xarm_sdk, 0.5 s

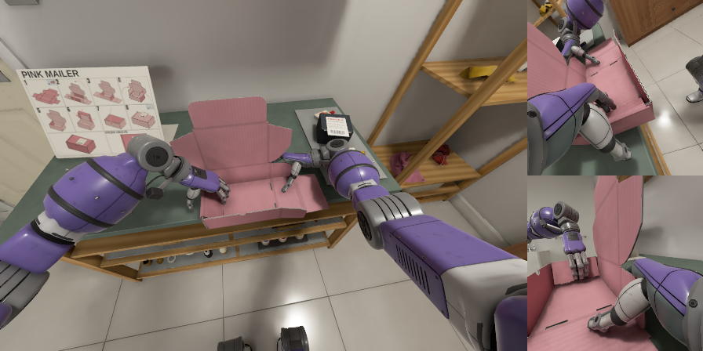R 540 -105 770, -36 66 -66, 62 70 36, 82, tips 34 3 125, 19 101 125, 4 97 125, -12 94 122. L 470 115 788, -5 19 -98, -17 97 20, 78, tips 15 -3 126, 21 -94 126, 4 -97 125, -12 -97 121. Base. Head -9 52. Camera 172 -11 1268, 61 -9 -78, -15 -99 0
right.set_servo_cartesian([540.2, -105.2, 770.4, 151.0, -41.3, 158.6])
right.set_gripper_position(724)
right.move_thumb(33.8, 2.6, 124.9)
right.move_index(19.0, 101.3, 124.7)
right.move_middle(4.1, 97.5, 125.5)
right.move_ring(-12.2, 94.0, 121.6)
left.set_servo_cartesian([470.4, 114.9, 788.0, 168.5, -0.8, -169.9])
left.set_gripper_position(688)
left.move_thumb(15.1, -3.0, 125.6)
left.move_index(20.9, -94.4, 126.1)
left.move_middle(4.2, -97.0, 125.3)
left.move_ring(-12.0, -96.9, 121.3)
base.move(0.0, 0.0, 0.0)
head.move(-8.6, 51.7)

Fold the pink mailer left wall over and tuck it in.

right.set_servo_cartesian([537.3, -104.9, 762.4, 150.1, -40.2, 159.4])
right.set_gripper_position(781)
right.move_thumb(14.8, -5.1, 124.5)
right.move_index(20.9, 98.1, 125.8)
right.move_middle(4.1, 97.6, 125.5)
right.move_ring(-12.2, 93.8, 121.6)
left.set_servo_cartesian([477.9, 111.8, 779.1, 172.9, -0.1, -178.9])
left.set_gripper_position(635)
left.move_thumb(15.2, -6.4, 125.6)
left.move_index(20.9, -91.8, 126.0)
left.move_middle(4.2, -94.4, 125.3)
left.move_ring(-12.3, -94.9, 121.6)
